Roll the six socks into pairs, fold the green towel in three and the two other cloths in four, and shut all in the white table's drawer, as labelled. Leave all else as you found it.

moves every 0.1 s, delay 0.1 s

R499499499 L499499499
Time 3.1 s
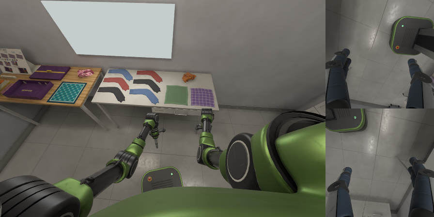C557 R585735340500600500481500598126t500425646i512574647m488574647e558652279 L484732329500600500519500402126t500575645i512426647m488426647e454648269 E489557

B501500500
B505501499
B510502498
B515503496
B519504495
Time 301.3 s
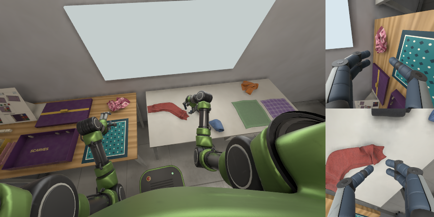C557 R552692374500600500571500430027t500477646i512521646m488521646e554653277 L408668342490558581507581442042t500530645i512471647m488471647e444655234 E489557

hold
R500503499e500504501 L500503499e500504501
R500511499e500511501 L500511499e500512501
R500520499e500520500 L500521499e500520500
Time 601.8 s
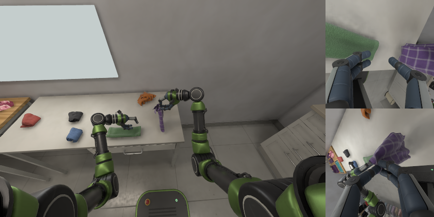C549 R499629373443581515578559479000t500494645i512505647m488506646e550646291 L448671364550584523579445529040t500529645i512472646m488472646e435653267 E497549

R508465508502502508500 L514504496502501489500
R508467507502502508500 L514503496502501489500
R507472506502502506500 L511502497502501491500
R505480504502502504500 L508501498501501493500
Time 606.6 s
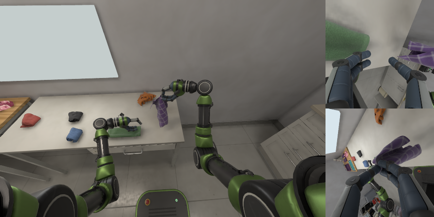C549 R502614377435573520570569479000t500494645i512505647m488506646e553643297 L454673363564573524569432526040t500529645i512472646m488472646e436654264 E497549

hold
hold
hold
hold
R501497499 L502497499498499497500
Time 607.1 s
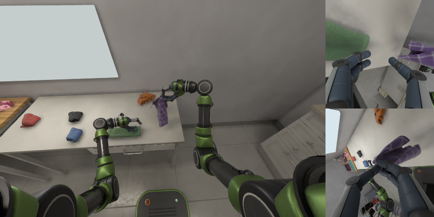C549 R502614377435573520570569479000t500494645i512505647m488506646e553643297 L454673363564573524569432526040t500529645i512472646m488472646e436654264 E497549

R501495499500499500500 L505496500495498495500
R501492499500498500500 L508494500492497491500
R500490499500497500500 L510493500490497489500
R500488499500497500500 L511492500488496488500
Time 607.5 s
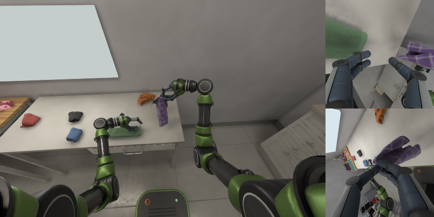C549 R502612377434573519570568480000t500494645i512505647m488506646e553642299 L456671363569570520562429533040t500529645i512472646m488472646e436654265 E497549

R500488499500497500500 L511492500488496487500
R501488499500497500500 L511492500488496487500
R501488499500497500500 L511492499488496487500
R501488499500497500500 L511491499488496487500
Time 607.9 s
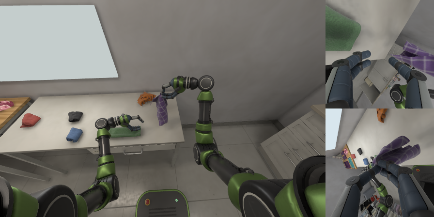C549 R502609377434573517571568482000t500494645i512505647m488506646e553640301 L459669363577562515551426544040t500529645i512472646m488472646e436654265 E497549

R500488499500497500500 L511492499487496488500
R500488499500497500500 L511492499487496487500
R500488499501497500500 L511492499487496487500
R500488499 L512492499488495487500
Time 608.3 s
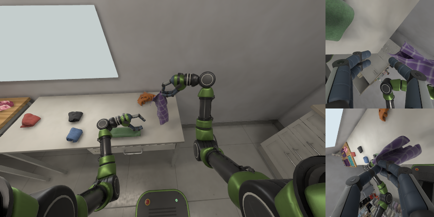C549 R502605377433573515571568484000t500494645i512505647m488506646e553638304 L463666363585552510538428557040t500529645i512472646m488472646e436654265 E497549

R500489499500497500500 L512492500488495488500
R500488499500497500500 L512492499488496488500
R501488499500497500500 L511492499488496487500
R501488499500497500500 L511493499488496487500
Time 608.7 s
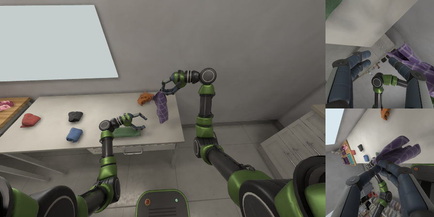C549 R502602377433573513572568487000t500494645i512505647m488506646e553635307 L467664363591541507525432569040t500529645i512472646m488472646e437655264 E497549

R501488499500497500500 L511492499488495487500
R500488499500497500500 L512492499487496487500
R500488499500497500500 L512492499487496487500
R500488499500497500500 L512492499488496487500
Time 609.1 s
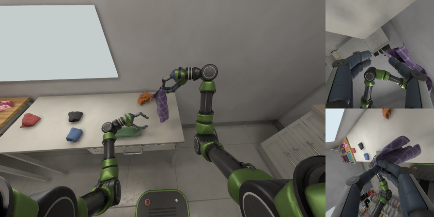C549 R502598377433573510572568489000t500494645i512505647m488506646e553633310 L471661363596528507512440579040t500529645i512472646m488472646e438655262 E497549

R500488499500497500500 L512493499488496487500
R500488498500497500500 L512492499488496487500
R500488498 L512492499488496487500
R500488499500497500500 L512492498487495488500
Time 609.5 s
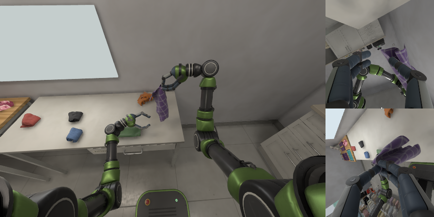C549 R502594377432573508573568492000t500494645i512505647m488506646e553630313 L475658363599515508500451587040t500529645i512472646m488472646e440656259 E497549

R501489499500497500500 L511492498487495488500
R501488499500497500500 L512492498487496487500
R501488499500497500500 L512492499488496487500
R500488499500497500500 L512493499488496487500
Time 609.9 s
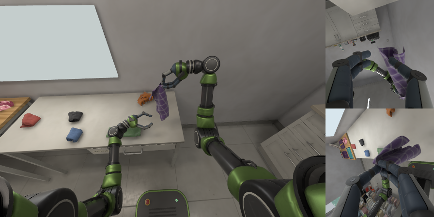C549 R502591377432573506573568494000t500494645i512505647m488506646e553627316 L479656363599502512490466593040t500529645i512472646m488472646e441656255 E497549

R500489499 L512493499488496488500
R500491499501498500500 L509494498490496490500
R500493498 L507495498493497492500
R500495499
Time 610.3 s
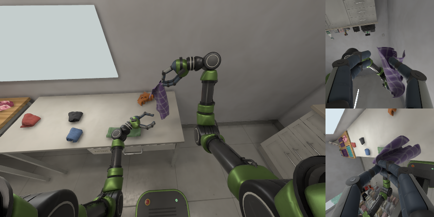C549 R502587377432573504573568496000t500494645i512505647m488506646e553625318 L482653363598491517482480596040t500529645i512472646m488472646e442657252 E497549

R500497499500499500500 L502498499
L501499499499500499500
hold
hold
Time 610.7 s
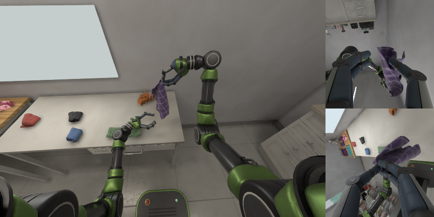C549 R502587377432573503573568497000t500494645i512505647m488506646e553624319 L483653363598488518480483596040t500529645i512472646m488472646e443657250 E497549

hold
hold
hold
R499499498
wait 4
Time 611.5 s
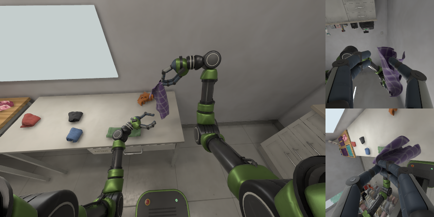C549 R502587377432573503573568497000t500494645i512505647m488506646e553624319 L483653363598488518480483597040t500529645i512472646m488472646e443657250 E497549

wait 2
L503499500
L506498500
L510498501
L513497501
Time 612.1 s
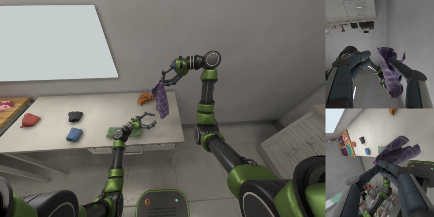C549 R502587377432573503573568497000t500494645i512505647m488506646e553624319 L484653363598488518480483597040t500529645i512472646m488472646e443657250 E497549

L515497502
L515497502
L516497502
L515497502
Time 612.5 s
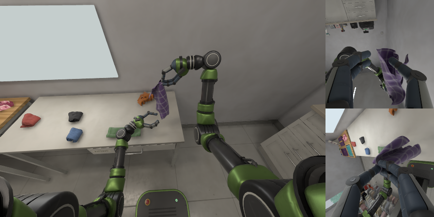C549 R502587377432573503573568497000t500494645i512505647m488506646e553624319 L490652364598488518480483597040t500529645i512472646m488472646e443657251 E497549

L516496502
L515496502
L515496502
L515497502
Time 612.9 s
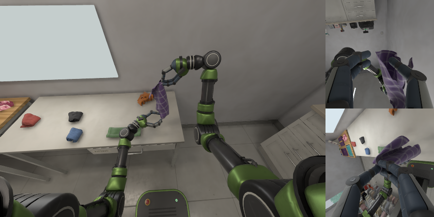C549 R502587377432573503573568497000t500494645i512505647m488506646e553624319 L495651365598488518480483597040t500529645i512472646m488472646e444657252 E497549

L512497502
L509498501
hold
L502499499
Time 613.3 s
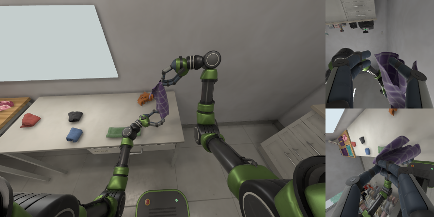C549 R502587377432573503573568497000t500494645i512505647m488506646e553624319 L498650366598488518480483597040t500529645i512472646m488472646e444657253 E497549

hold
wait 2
Lt500495500i500504500m500505500
hold
Li500504500
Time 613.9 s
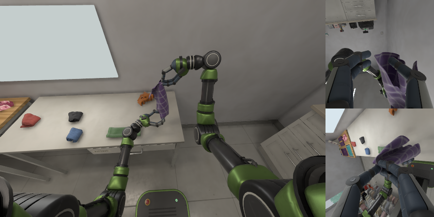C549 R502587377432573503573568497000t500494645i512505647m488506646e553624319 L498650366598488518480483597036t500527645i512473646m488474646e444657253 E497549

Lt500495500i500504500m500505500
Lt500495500i500504500m500505500
Li500504500
Lt500496500i500504500m500505500
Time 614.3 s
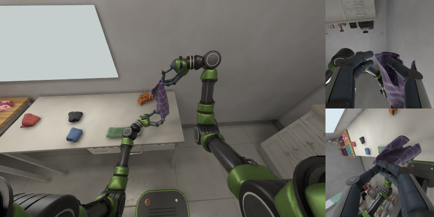C549 R502587377432573503573568497000t500494645i512505647m488506646e553624319 L498650366598488518480483597025t500521645i512478646m488480646e444657253 E497549

Lt500496500i500504500m500505500
Lt500496500i500504500m500505500
Lt500496500i500504500m500505500
Lt500496500i500504500m500505500
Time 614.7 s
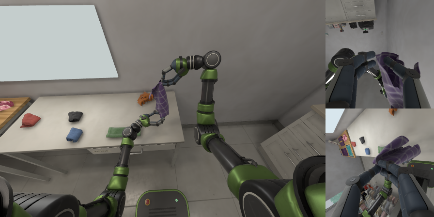C549 R502587377432573503573568497000t500494645i512505647m488506646e553624319 L498650366598488518480483597015t500516645i512483646m488486646e444657253 E497549

Lt500496500i500504500m500505500
Lt500496500i500504500m500505500
Lt500496500i500504500m500505500
Lt500496500i500504500m500505500
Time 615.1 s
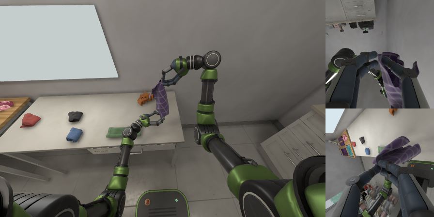C549 R502587377432573503573568497000t500494645i512505647m488506646e553624319 L498650366598488518480483597006t500512645i512487646m488491647e444657253 E497549

Lt500495500i500504500m500505500
Lt500495500i500504500m500505500
Lt500495500i500504500m500505500
Lt500495500i500504500m500505499
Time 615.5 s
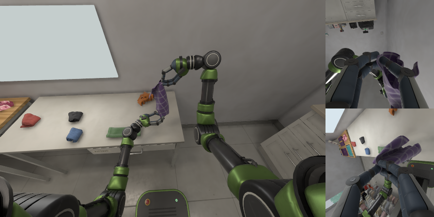C549 R502587377432573503573568497000t500494645i512505647m488506646e553624319 L498650366598488518480483597000t500508646i512491646m488495647e444657253 E497549

Lt500494500i500505500m500505499
Lt500497499i500505500
Lt500498499i500506500
Lt500496498i500502499
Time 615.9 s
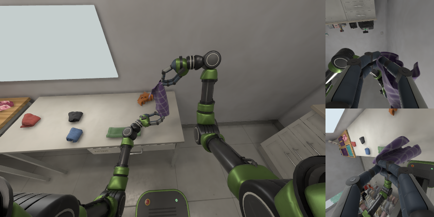C549 R502587377432573503573568497000t500494645i512505647m488506646e553624319 L498650366598488518480483597000t500506647i512494647m488495648e444657253 E497549

Lt500490496i500505497m500508496
Lt500485493i500508495m500511494
Lt500483491i500510494m500514493
Lt500484492i500510495
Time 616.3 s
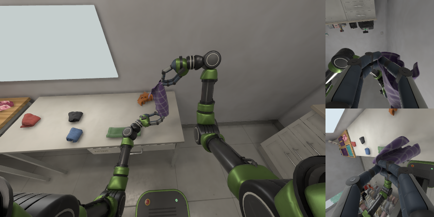C549 R502587377432573503573568497000t500494645i512505647m488506646e553624319 L498650366598488518480483597000t500505646i512495647m488495648e444657253 E497549

hold
hold
hold
hold
hold
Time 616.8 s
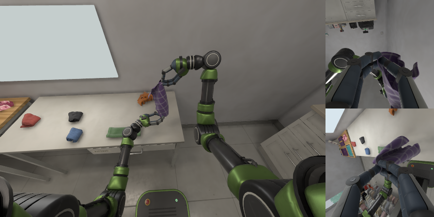C549 R502587377432573503573568497000t500494645i512505647m488506646e553624319 L498650366598488518480483597000t500505646i512495646m488495648e444657253 E497549

L499499499
hold
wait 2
R501503499 L502495500503501503500
R502506500500501501500 L504490500506503505500
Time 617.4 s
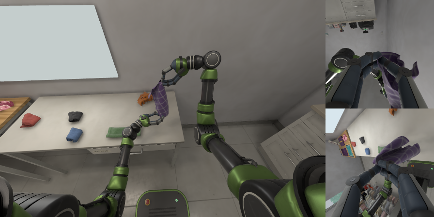C549 R502587377432573503573568497000t500494645i512505647m488506646e553624319 L498650366598488518480483597000t500505646i512495646m488495648e444657253 E497549

R503511502500502501500 L507483501509505509500
R504513503 L509480501511507511500
R504515503500502501500 L509478502512508512500
R505516502500502501500 L508479502513508513500
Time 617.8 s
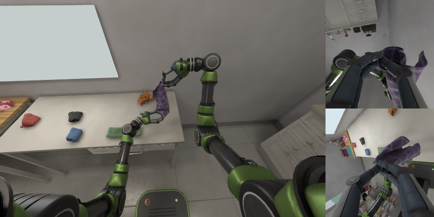C549 R502590378431573504573569496000t500494645i512505647m488506646e554626317 L500646367599495513486474595000t500505646i512495646m488495648e444656256 E497549

R505517502500502501500 L506479502513508513500
R505517502500503501500 L505480502512507514500
R504517502 L504480502512507514500
R504517503500503501500 L503482502512506515500
